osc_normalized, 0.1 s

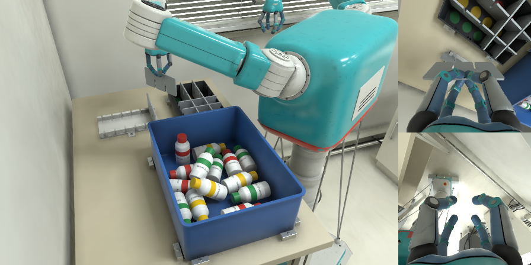R 381 -275 220, -2 -2 -100, -62 -79 3, 42, tips 0 -28 123, 27 0 123, 0 28 123, -28 0 123. L 483 264 183, 0 1 -100, -64 -77 -1, 3, tips 0 8 123, 9 0 122, 0 -8 123, -8 0 122. Base. Camera -313 923 693, 54 -58 -60, -74 -68 -1

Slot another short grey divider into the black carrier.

[0.000, 0.000, 0.000, 0.000, 0.000, 0.000, 0.33, 0.000, 0.000, 0.000, 0.000, 0.000, 0.000, 0.000, 0.000, 0.000, 0.000, 0.000, 0.000, -0.038, -0.095, 0.000, -0.003, -0.005, 0.192, 1.00, 0.000, 0.000, 0.000, 0.000, 0.000, 0.000, 0.000, 0.000, 0.000, 0.000, 0.000, 0.000, 0.000, 0.000, 0.000]
